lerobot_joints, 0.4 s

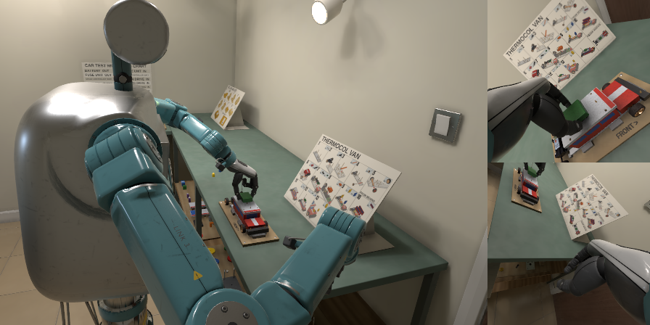R joints 33 63 -35 113 74 -60 -11, 447 -273 113, 0 0 -100, 69 72 0, 8, tips 16 30 124, 15 63 125, 7 44 75. L joints 67 62 -89 133 25 -72 82, 416 218 94, 4 -2 -100, -100 1 -4, 19, tips 15 -22 124, 15 -68 126, 7 -45 63. Torso joints 362. Base. Camera 77 -756 600, 30 89 -35, 95 -30 4
{"right_j1.pos": 33.5, "right_j2.pos": 62.5, "right_j3.pos": -34.6, "right_j4.pos": 112.7, "right_j5.pos": 73.7, "right_j6.pos": -60.0, "right_j7.pos": -11.5, "right_grip.pos": 9, "right_thumb_x.pos": 15.6, "right_thumb_y.pos": 30.2, "right_thumb_z.pos": 124.4, "right_index_x.pos": 15.3, "right_index_y.pos": 63.4, "right_index_z.pos": 125.4, "right_middle_x.pos": 6.6, "right_middle_y.pos": 43.8, "right_middle_z.pos": 74.5, "left_j1.pos": 67.1, "left_j2.pos": 61.9, "left_j3.pos": -88.5, "left_j4.pos": 133.4, "left_j5.pos": 25.5, "left_j6.pos": -72.2, "left_j7.pos": 82.0, "left_grip.pos": 20, "left_thumb_x.pos": 15.5, "left_thumb_y.pos": -22.4, "left_thumb_z.pos": 124.3, "left_index_x.pos": 14.5, "left_index_y.pos": -67.9, "left_index_z.pos": 125.8, "left_middle_x.pos": 6.8, "left_middle_y.pos": -45.2, "left_middle_z.pos": 63.1, "t1.pos": 362.1, "forward.pos": 0.0, "left.pos": 0.0, "turn_left.pos": 0.0}

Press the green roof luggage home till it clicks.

{"right_j1.pos": 33.5, "right_j2.pos": 62.5, "right_j3.pos": -34.6, "right_j4.pos": 112.7, "right_j5.pos": 73.7, "right_j6.pos": -60.0, "right_j7.pos": -11.5, "right_grip.pos": 8, "right_thumb_x.pos": 15.5, "right_thumb_y.pos": 30.2, "right_thumb_z.pos": 124.9, "right_index_x.pos": 15.7, "right_index_y.pos": 64.1, "right_index_z.pos": 125.2, "right_middle_x.pos": 6.5, "right_middle_y.pos": 43.9, "right_middle_z.pos": 74.5, "left_j1.pos": 66.1, "left_j2.pos": 61.6, "left_j3.pos": -88.9, "left_j4.pos": 132.7, "left_j5.pos": 24.3, "left_j6.pos": -71.5, "left_j7.pos": 82.3, "left_grip.pos": 4, "left_thumb_x.pos": 16.3, "left_thumb_y.pos": -34.8, "left_thumb_z.pos": 121.8, "left_index_x.pos": 16.4, "left_index_y.pos": -55.5, "left_index_z.pos": 122.2, "left_middle_x.pos": 6.8, "left_middle_y.pos": -45.3, "left_middle_z.pos": 63.1, "t1.pos": 362.1, "forward.pos": 0.0, "left.pos": 0.0, "turn_left.pos": 0.0}
